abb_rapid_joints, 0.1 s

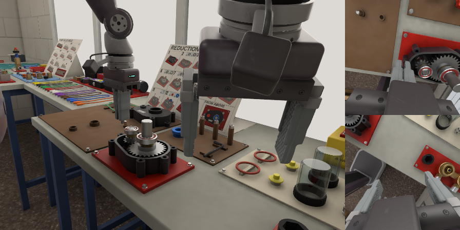R joints 55 11 26 105 26 42 -116, 308 -431 1057, 23 19 -95, 65 -76 0, 94. L joints -33 29 27 89 0 34 33, 407 -34 974, 0 0 -100, 1 -100 0, 6. Torso joints 780. Base. Camera 82 -561 1168, 66 69 -30, 73 -69 3
T_ROB_R: MoveAbsJ [55.3,10.7,26.4,105.5,26.3,42.2,-116.4], vmax, fine, tool0;
T_ROB_R: g_MoveTo 94.0;
T_ROB_L: MoveAbsJ [-32.7,29.2,27.1,89.2,-0.3,34.5,33.3], vmax, fine, tool0;
T_ROB_L: g_MoveTo 6.1;
Set_torso [779.9];
Set_base [0.0,0.0,0.0];

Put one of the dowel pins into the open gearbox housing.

T_ROB_R: MoveAbsJ [55.2,10.7,26.4,105.5,26.3,42.2,-116.4], vmax, fine, tool0;
T_ROB_L: MoveAbsJ [-34.5,29.8,28.0,89.5,0.2,32.7,34.6], vmax, fine, tool0;
T_ROB_L: g_MoveTo 0.0;
Set_base [0.0,-0.1,0.0];
